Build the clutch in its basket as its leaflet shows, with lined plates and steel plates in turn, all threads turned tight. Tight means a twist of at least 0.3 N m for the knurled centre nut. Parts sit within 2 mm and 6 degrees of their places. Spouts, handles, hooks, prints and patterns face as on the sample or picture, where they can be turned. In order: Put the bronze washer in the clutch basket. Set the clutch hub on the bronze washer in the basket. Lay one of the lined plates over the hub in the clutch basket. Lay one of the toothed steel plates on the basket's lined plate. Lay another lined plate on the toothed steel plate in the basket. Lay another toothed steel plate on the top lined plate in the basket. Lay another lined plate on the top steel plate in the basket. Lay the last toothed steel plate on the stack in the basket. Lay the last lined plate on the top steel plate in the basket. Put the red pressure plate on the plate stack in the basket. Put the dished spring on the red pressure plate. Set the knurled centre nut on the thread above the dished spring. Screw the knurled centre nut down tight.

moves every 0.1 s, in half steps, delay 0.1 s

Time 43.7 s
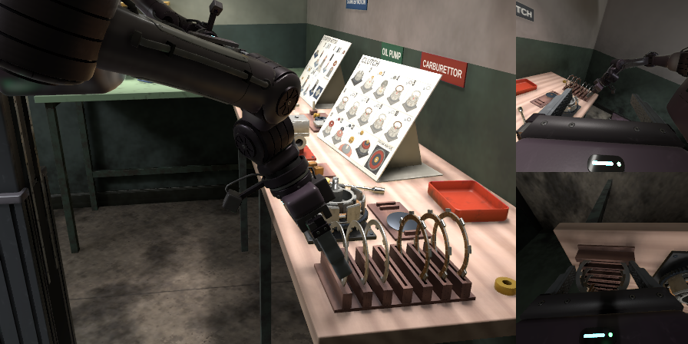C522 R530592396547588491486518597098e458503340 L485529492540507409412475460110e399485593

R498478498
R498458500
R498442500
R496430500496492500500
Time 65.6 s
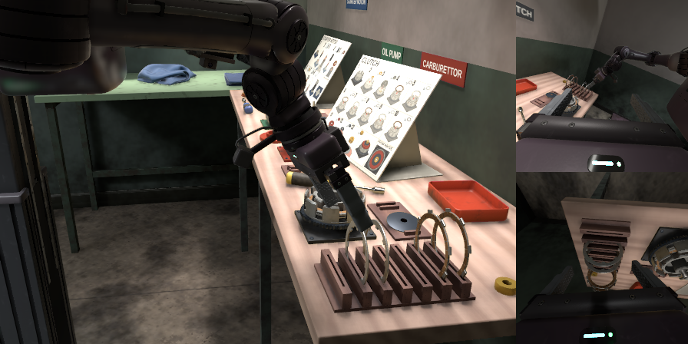C522 R534575397549587496482514597109e456500339 L485529492540507409412475460110e399485593

R498500500
hold
hold
hold
R498514500
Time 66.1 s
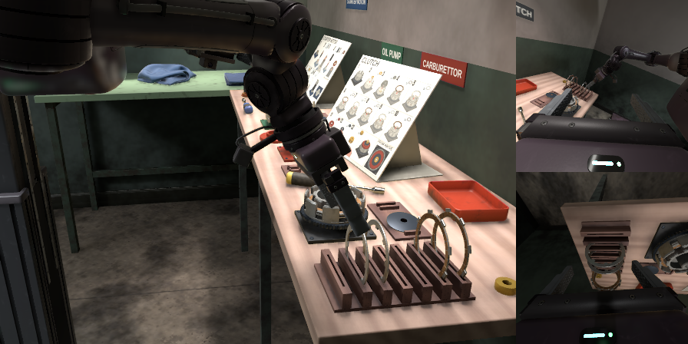C522 R534575397548588496486512598109e456501339 L485529492540507409412475460110e399485593

R498530500500502498500
R498542498
R500550498
R500550500
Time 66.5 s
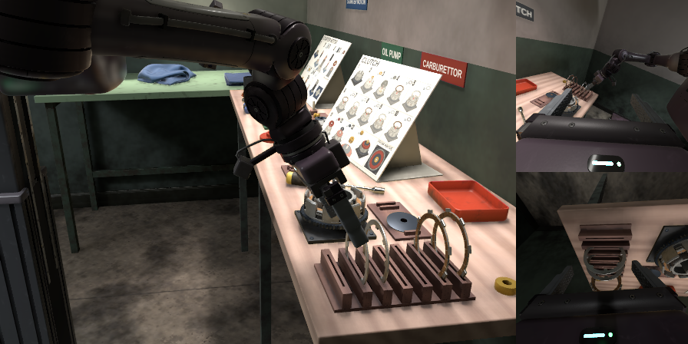C522 R534581397548588495487513598109e456502339 L485529492540507409412475460110e399485593

R500546500502500498500
R504536500
R506526500
R506518502
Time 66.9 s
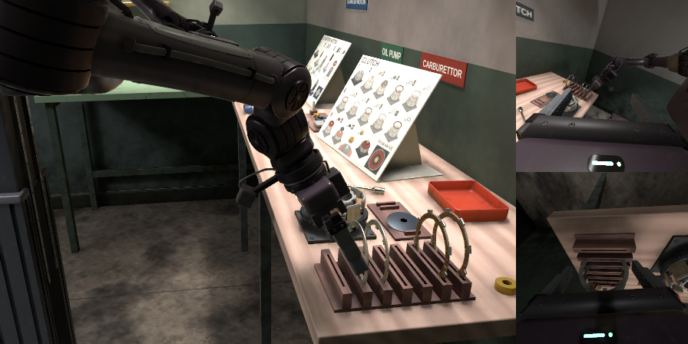C522 R535591396549587496487512598109e457505340 L485529492540507409412475460110e399485593

R504512500500500500460
R502504500500500500460
R498498500500500500460
R498496500500500498460
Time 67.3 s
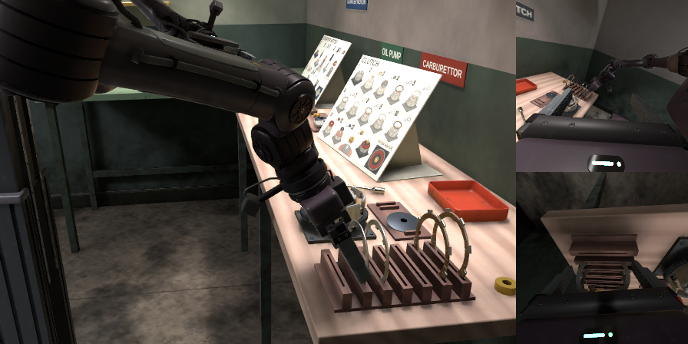C522 R537593397548587496487512598102e458506341 L485529492540507409412475460110e399485593

R498498500500500498490
R498500500500500500490
R498500498500500500490
hold
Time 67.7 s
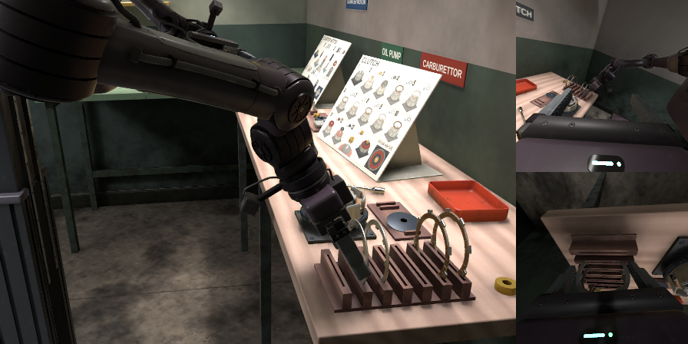C522 R537593397549587496487512598098e458506341 L485529492540507408412475460110e399485593

R498500500
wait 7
R500500500
hold
hold
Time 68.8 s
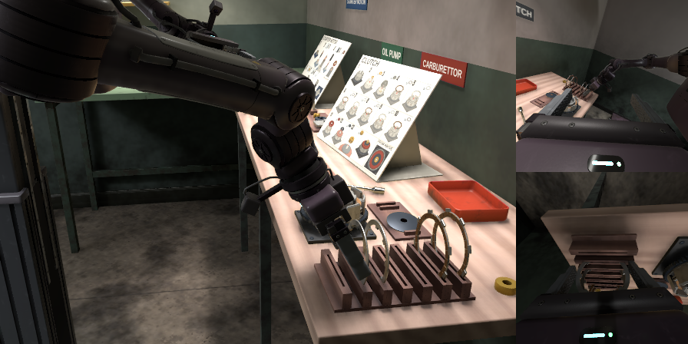C522 R537593397549587496487512598097e458506341 L485529492540507408412475460110e399485593

R500490500
R500478500
R500458498
R498442500500500500500
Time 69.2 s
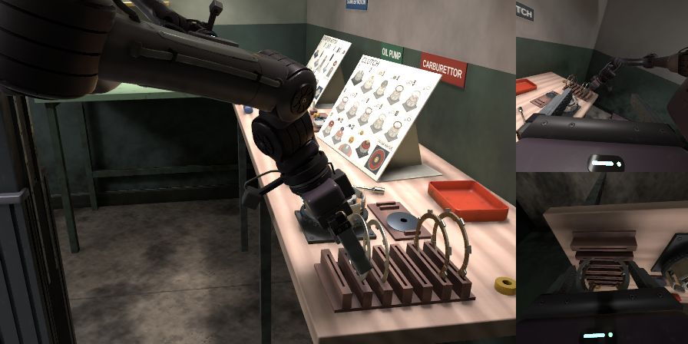C522 R537589397549587496487512598097e458505341 L485529492540507408412475460110e399485593

R492434504496490500500
R488436510492478498500
R481454517486458496500
R475474527478436495500
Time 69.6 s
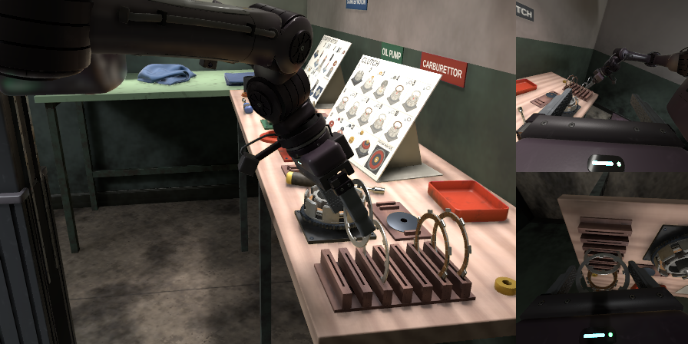C522 R536575398550586499475516595097e456502339 L485529492540507408412475460110e399485593

R475488533472422491500
R475494539472416487500
R474496543471414485500
R476498545469414481500
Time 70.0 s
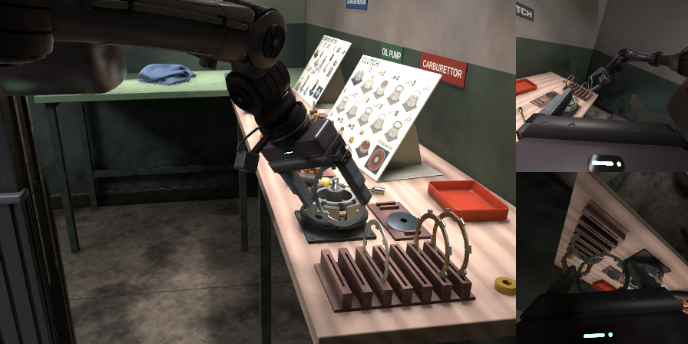C522 R531573406553584512429537560097e450499337 L485529492540507408412475460110e399485593

R482498545467416477500
R486498548467416473500
R492498548467418469500
R494500548467420467500
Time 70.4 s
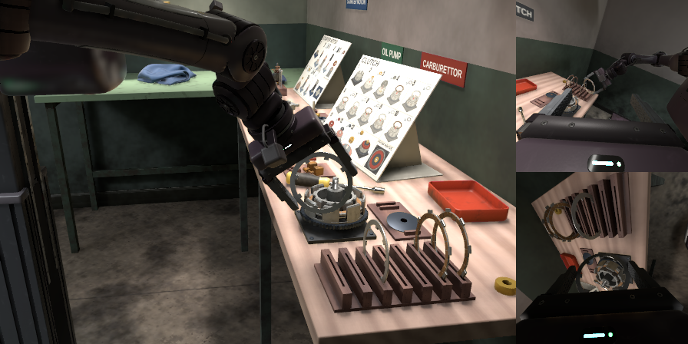C522 R528572417556579527419559496097e447498336 L485529492540507408412475460110e399485593

R498500550467420463500
R504500548465422461500e530512509
R506502548465424457500
R510500546466426453500
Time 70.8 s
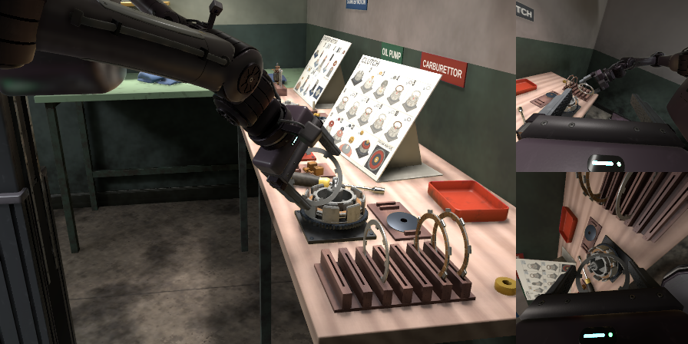C522 R528572428556572541457568440097e448499336 L485529492540507408412475460110e399485593

R512504544466428451500
R516502545468430449500
R519502543468432445500
R521502541466434441500
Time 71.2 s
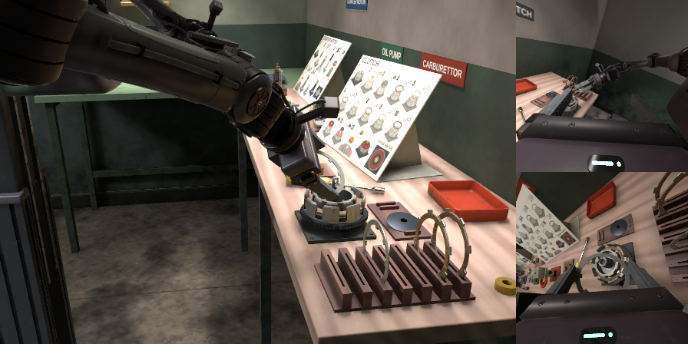C522 R532572438555562555521553418097e453502338 L485529492540507409412475460110e399485593

R521504537468438439500
R521506535470444441500
R517516529476456451500
R511524518483468463500
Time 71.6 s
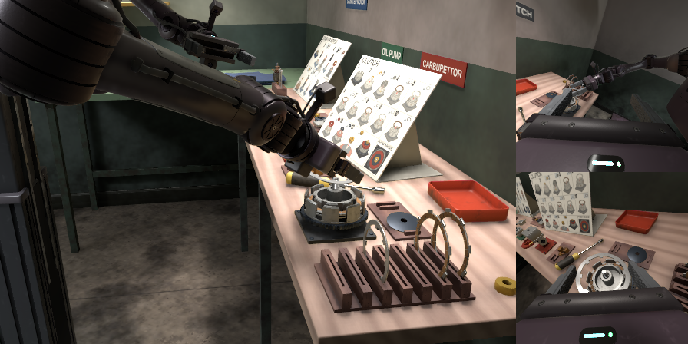C522 R537574446554553566571514431097e458506341 L485529492540507409412475460110e399485593

R506528508491482480500
R500528502
R496518500
hold
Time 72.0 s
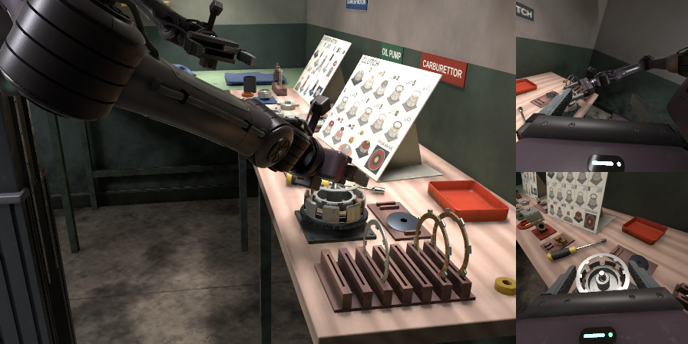C522 R539580448552550569580500440097e462510344 L485529492540507409412475460110e399485593

hold
R498506500498500500500
R498514500
R498522500498500502500
R498524500496500502500
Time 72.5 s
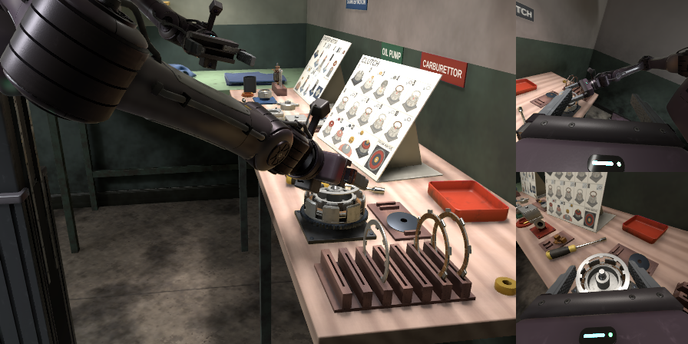C522 R539582448552551569580500440097e463511345 L485529492540507409412475460110e399485593

R498522500
R496518500
R496514500
R498508500
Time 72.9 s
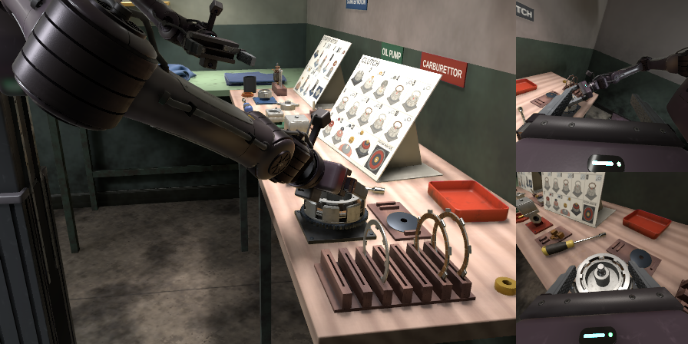C522 R539586449552552568580499440097e464513345 L485529492540507409412475460110e399485593

R498504500
hold
hold
hold
R498502502498500502513
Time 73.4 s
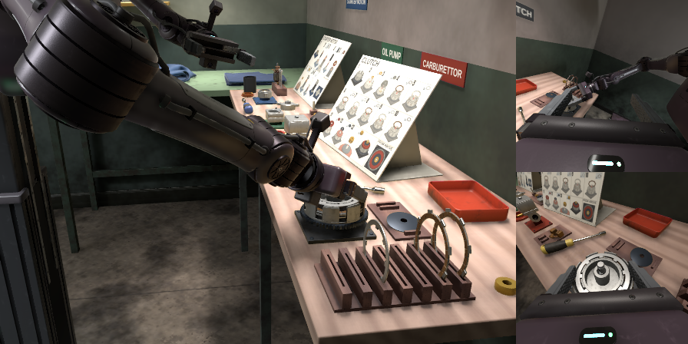C522 R539587448552552568580499440097e464513346 L485529492540507408412475460110e399485593

hold
R498500502500500500500
hold
hold
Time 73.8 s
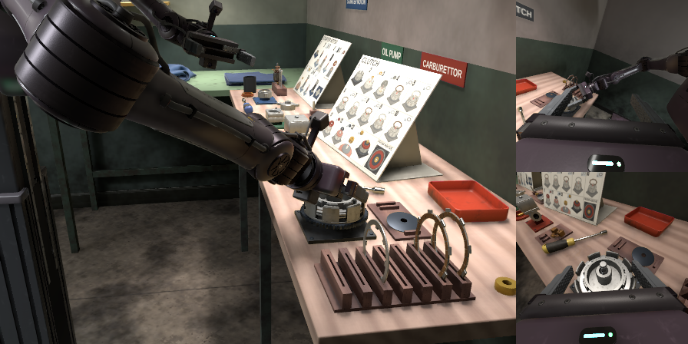C522 R539587449552553567580499439110e464513346 L485529492540507408412475460110e399485593

hold
hold
R498496500
R498492500
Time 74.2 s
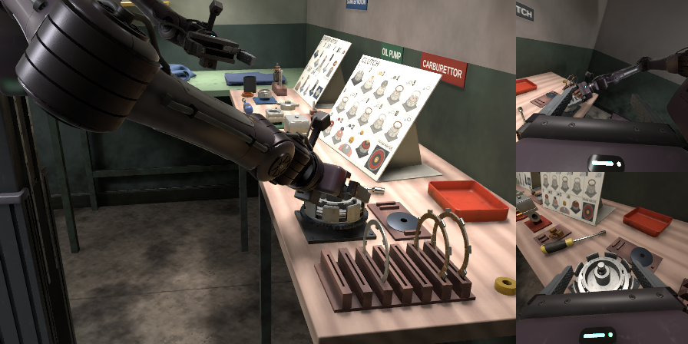C522 R539587449551553567580500439110e464513346 L485529492540507408412475460110e399485593

hold
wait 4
R496502498
hold
hold
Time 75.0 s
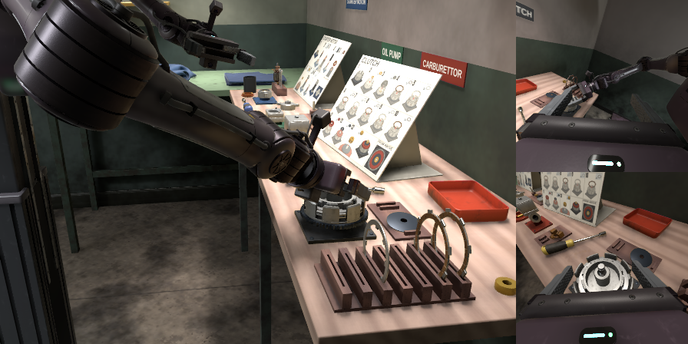C522 R539586449551553567580500439110e464513346 L485529492540507409412475460110e399485593

hold
R496484500
R498468498
R498456496502502502500
R498450494504508506500
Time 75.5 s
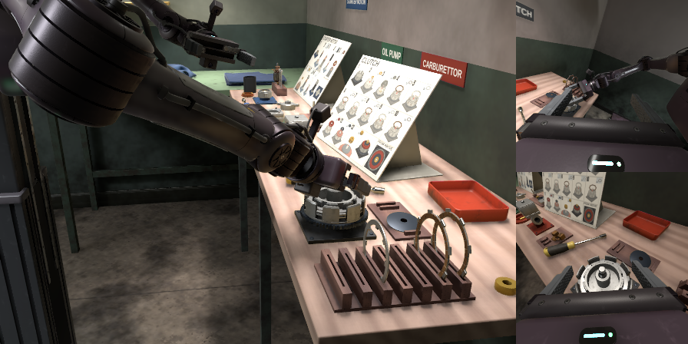C522 R539582449551553567580499440110e463511345 L485529492540507408412475460110e399485593

R504456486509518518500
R509468478517530535500e508482500
R515482470524544547500
R517490467530554553500
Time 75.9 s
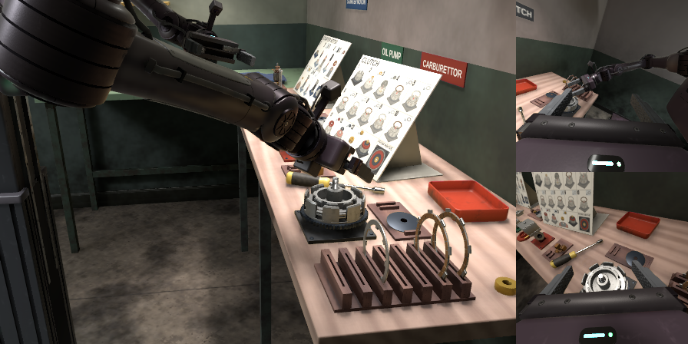C522 R541572445553557563566520427110e461506342 L485529492540507408412475460110e399485593

R517494463532558557500
R517494461532560555500
R517494461532564553500
R517494461532566551500
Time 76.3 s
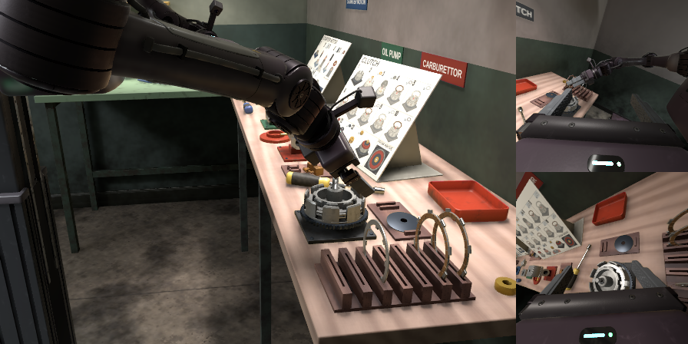C522 R545571438553564555521554418110e460505342 L485529492540507408412475460110e399485593

R517494461534566549500
R517496463532568547500
R517496463533570543500
R519496461533572541500
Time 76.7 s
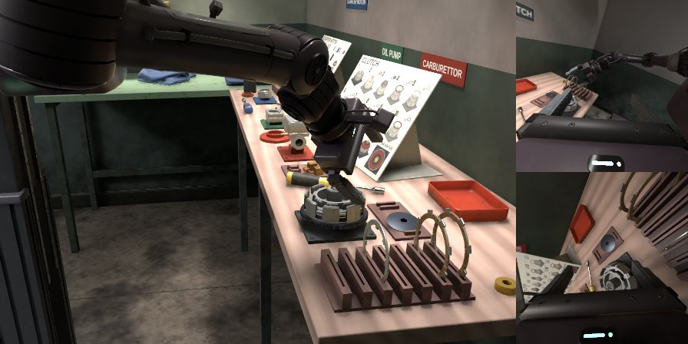C522 R549570429553572545459568440110e461504342 L485529492540507408412475460110e399485593

R517498461533572541500
R517500461531574537500e528502515
R517502461531576535500
R517502461531578531500
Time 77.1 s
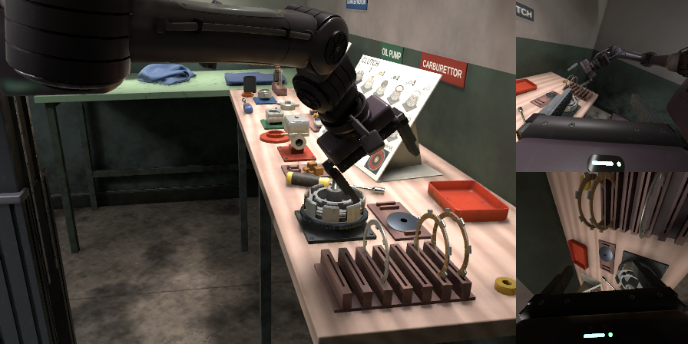C522 R553569421552578534419558491110e463504343 L485529492540507409412475460110e399485593

R515504461531578529500
R517504461531578527500
R517508461531580525500
R515512463529580521500
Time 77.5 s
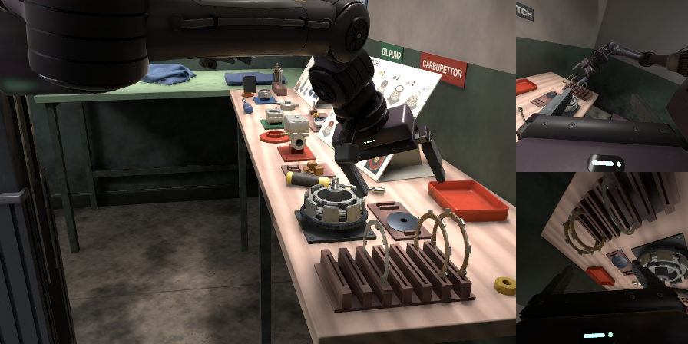C522 R558570412551583523421534552110e466505345 L485529492540507409412475460110e399484593

R515512463527580519500
R515512465527578517500e533510525
R511514470522566513500
R507510478516550509500
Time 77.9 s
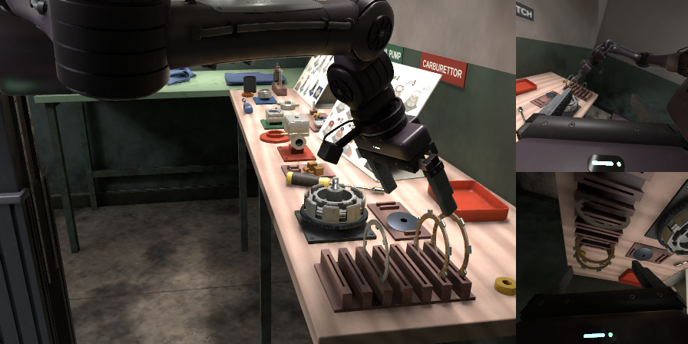C522 R562572404548587511464508593110e469507348 L485529492540507409412475460110e399485593

R502506488510528504500
R498502496
hold
hold
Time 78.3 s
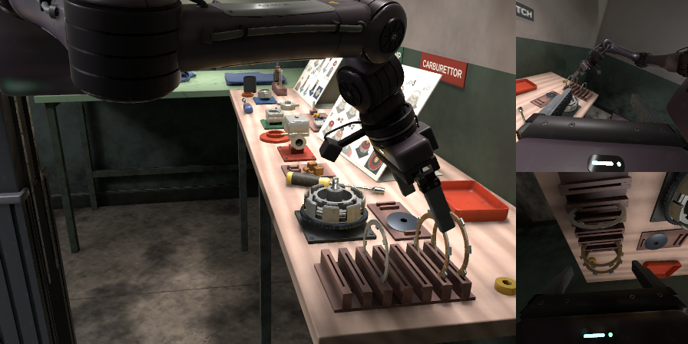C522 R563574401546588507487499599110e471508349 L485529492540507409412475460110e399484593

hold
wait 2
R498500502
hold
hold
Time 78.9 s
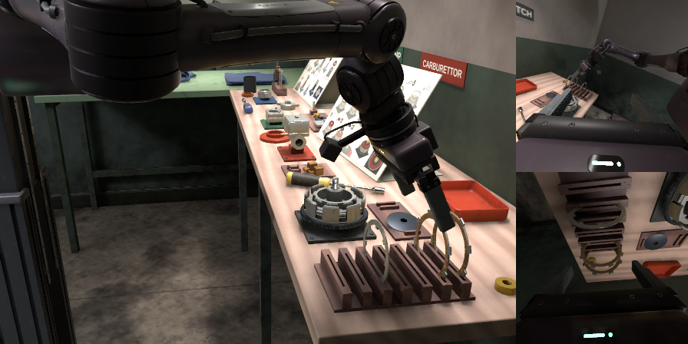C522 R563574401546588507486500599110e471508349 L485529492540507409412475460110e399485593

hold
R496512498
R496528498
R498542498
R498550500500502498500
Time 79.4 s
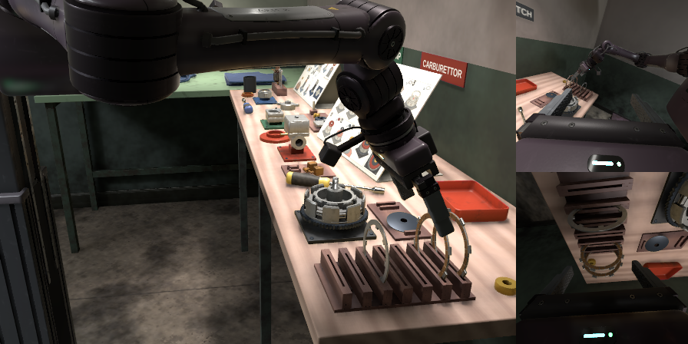C522 R563577401546588507486500599110e471509349 L485529492540507409412475460110e399485593

R500550500
R500544498
R504534500
R506526502
